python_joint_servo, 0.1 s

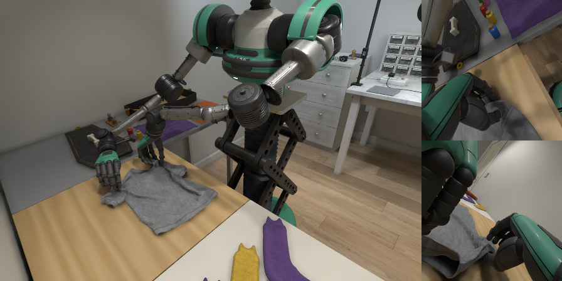R joints 37 24 -22 40 116 -69 -107, 562 -179 791, 24 58 -78, 30 72 63, 23, tips 15 28 124, 21 65 125, 4 65 125, -12 66 121, -27 68 109. L joints 64 -6 -93 66 64 -56 -3, 382 -198 794, -5 23 -97, -21 95 24, 20, tips 15 -29 124, 21 -64 125, 4 -65 125, -12 -64 121, -27 -67 109. Torso joints 305. Base. Camera 770 536 1330, -59 -64 -50, -72 70 -5
right.servo_j([0.645, 0.412, -0.383, 0.692, 2.017, -1.212, -1.862])
right.gripper.move(0.023)
right.move_thumb(0.015, 0.028, 0.124)
right.move_index(0.021, 0.065, 0.125)
right.move_middle(0.004, 0.065, 0.125)
right.move_ring(-0.012, 0.066, 0.121)
right.move_little(-0.027, 0.068, 0.109)
left.servo_j([1.123, -0.104, -1.617, 1.153, 1.113, -0.977, -0.046])
left.gripper.move(0.020)
left.move_thumb(0.015, -0.029, 0.124)
left.move_index(0.021, -0.064, 0.125)
left.move_middle(0.004, -0.065, 0.125)
left.move_ring(-0.012, -0.064, 0.121)
left.move_little(-0.027, -0.067, 0.109)
torso.move(0.305)
base.move(0.000, 0.000, 0.000)

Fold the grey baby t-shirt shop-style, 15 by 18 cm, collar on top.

right.servo_j([0.620, 0.447, -0.386, 0.768, 2.005, -1.197, -1.807])
right.move_index(0.021, 0.066, 0.125)
right.move_middle(0.004, 0.067, 0.125)
right.move_ring(-0.012, 0.067, 0.121)
right.move_little(-0.027, 0.069, 0.109)
left.servo_j([1.133, -0.077, -1.608, 1.203, 1.101, -0.977, -0.025])
left.gripper.move(0.022)
left.move_thumb(0.015, -0.028, 0.124)
left.move_index(0.021, -0.066, 0.125)
left.move_middle(0.004, -0.066, 0.125)
left.move_ring(-0.012, -0.066, 0.121)
left.move_little(-0.027, -0.069, 0.109)
